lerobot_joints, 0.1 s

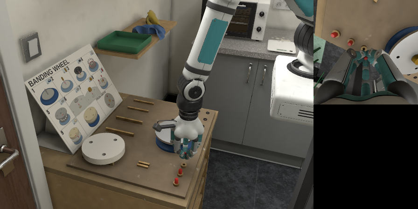R joints -33 38 126 0 16 145, 396 218 914, 0 0 -100, -38 -93 0, 6, tips 0 -11 146, 10 -3 146, 6 9 147, -7 9 147, -11 -3 147. Torso joints 823. Base. Camera 231 990 1562, 28 -81 -51, -94 -34 2
{"j1.pos": -32.8, "j2.pos": 38.0, "j3.pos": 125.9, "j4.pos": -0.2, "j5.pos": 15.8, "j6.pos": 145.1, "grip.pos": 4, "thumb_x.pos": 0.0, "thumb_y.pos": -10.8, "thumb_z.pos": 146.1, "index_x.pos": 10.2, "index_y.pos": -3.3, "index_z.pos": 146.1, "middle_x.pos": 6.2, "middle_y.pos": 8.9, "middle_z.pos": 146.7, "ring_x.pos": -6.7, "ring_y.pos": 9.1, "ring_z.pos": 146.5, "little_x.pos": -10.7, "little_y.pos": -3.4, "little_z.pos": 146.6, "t1.pos": 822.5, "forward.pos": 0.0, "left.pos": 0.0, "turn_left.pos": 0.0}

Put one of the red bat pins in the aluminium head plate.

{"j1.pos": -28.3, "j2.pos": 33.9, "j3.pos": 128.1, "j4.pos": 0.5, "j5.pos": 17.9, "j6.pos": 133.8, "grip.pos": 3, "thumb_x.pos": 0.0, "thumb_y.pos": 4.7, "thumb_z.pos": 136.5, "index_x.pos": -10.1, "index_y.pos": 3.1, "index_z.pos": 131.7, "middle_x.pos": -7.4, "middle_y.pos": -10.1, "middle_z.pos": 131.2, "ring_x.pos": 6.7, "ring_y.pos": -9.4, "ring_z.pos": 131.2, "little_x.pos": 11.2, "little_y.pos": 3.9, "little_z.pos": 131.3, "t1.pos": 822.5, "forward.pos": 0.0, "left.pos": 0.1, "turn_left.pos": 0.0}
